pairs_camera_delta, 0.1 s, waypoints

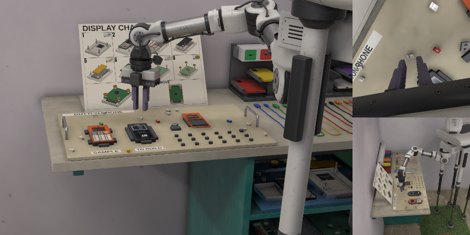R -111 -36 1830, -3 94 33, 92 15 -35, 21. Base. Camera 633, 3 -94 -33

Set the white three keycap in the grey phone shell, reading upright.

position x=+0 y=+14 z=+5 rotation rx=+0.2 ry=-0.3 rz=-0.1 | base forward=+0 left=+0 turn_left=+0.0
